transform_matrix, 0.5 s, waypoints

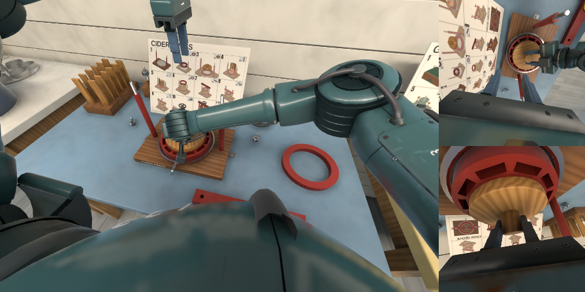R 464 237 818, 61 34 -71, -48 88 0, 37. L 540 239 1032, 0 -1 -100, -100 -1 0, 42. Base. Head 14 51. Camera 103 19 1215, 61 16 -77, 25 -97 0
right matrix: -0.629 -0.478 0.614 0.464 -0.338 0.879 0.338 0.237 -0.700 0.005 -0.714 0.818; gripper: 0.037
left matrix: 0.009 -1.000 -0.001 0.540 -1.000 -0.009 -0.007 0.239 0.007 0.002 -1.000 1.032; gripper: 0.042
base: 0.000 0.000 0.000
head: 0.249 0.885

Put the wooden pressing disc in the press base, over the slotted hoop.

right matrix: -0.636 -0.466 0.615 0.463 -0.328 0.885 0.331 0.237 -0.698 0.009 -0.716 0.817; gripper: 0.054
left matrix: 0.009 -1.000 -0.002 0.540 -1.000 -0.009 -0.007 0.239 0.007 0.002 -1.000 1.032
head: 0.247 0.885
